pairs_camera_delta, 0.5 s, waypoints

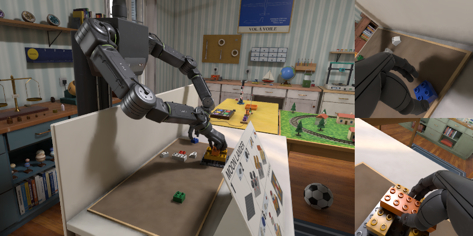R 184 139 1033, 6 81 58, 96 10 -25, 26, tips 13 19 104, 19 58 105, 5 58 105, -9 36 47, -18 35 42. L 97 104 1258, -4 96 27, 69 -17 71, 42, tips 13 -12 104, 20 -66 105, 6 -66 105, -9 -33 56, -18 -33 50. Base. Camera 481, 3 -96 -27

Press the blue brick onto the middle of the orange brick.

R: position x=+0 y=+2 z=-1 rotation rx=+0.0 ry=-0.2 rz=+0.0 grip=-14 thumb thumb_x=+3 thumb_y=+26 thumb_z=-9 index index_x=-1 index_y=-14 index_z=-4 middle middle_x=+0 middle_y=-12 middle_z=-4 ring ring_x=+0 ring_y=+0 ring_z=+0 little little_x=+0 little_y=+0 little_z=+0 | L: position x=+0 y=+18 z=+5 rotation rx=+0.1 ry=-0.4 rz=-0.2 grip=-27 thumb thumb_x=+0 thumb_y=-7 thumb_z=+0 index index_x=+0 index_y=+10 index_z=+0 middle middle_x=+0 middle_y=+10 middle_z=+0 ring ring_x=+0 ring_y=+0 ring_z=+0 little little_x=+0 little_y=+0 little_z=+0 | base forward=+0 left=+0 turn_left=+0.0
